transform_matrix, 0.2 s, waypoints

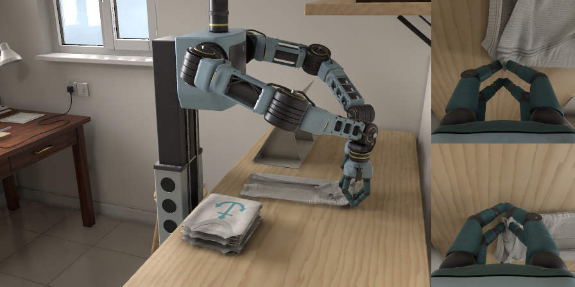R 518 -79 861, -1 0 -100, -100 -3 1, 0, tips 19 -2 132, 19 7 133, -19 16 130, -19 -2 130. L 510 107 862, -1 0 -100, -100 -3 1, 1, tips 18 10 130, 19 -7 131, -19 -5 132, -19 5 132. Base. Camera 505 -1352 1483, -31 89 -34, 95 32 -2
right matrix: 0.035 -0.999 -0.005 0.518 -0.999 -0.035 -0.003 -0.079 0.002 0.005 -1.000 0.861; gripper: 0.000; thumb: 0.019 -0.002 0.132; index: 0.019 0.007 0.133; middle: -0.019 0.016 0.130; ring: -0.019 -0.002 0.130
left matrix: 0.034 -0.999 -0.009 0.510 -0.999 -0.034 0.001 0.107 -0.001 0.009 -1.000 0.862; gripper: 0.001; thumb: 0.018 0.010 0.130; index: 0.019 -0.007 0.131; middle: -0.019 -0.005 0.132; ring: -0.019 0.005 0.132
base: 0.000 0.000 0.000

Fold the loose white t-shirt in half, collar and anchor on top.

right matrix: 0.035 -0.999 -0.005 0.513 -0.999 -0.035 -0.003 -0.079 0.002 0.006 -1.000 0.878; thumb: 0.019 0.025 0.113; index: 0.019 -0.035 0.101; middle: -0.019 -0.018 0.109; ring: -0.019 0.031 0.104
left matrix: 0.034 -0.999 -0.009 0.503 -0.999 -0.034 0.001 0.107 -0.001 0.009 -1.000 0.878; gripper: 0.000; thumb: 0.018 -0.012 0.116; index: 0.019 0.029 0.104; middle: -0.019 0.032 0.102; ring: -0.019 -0.032 0.102
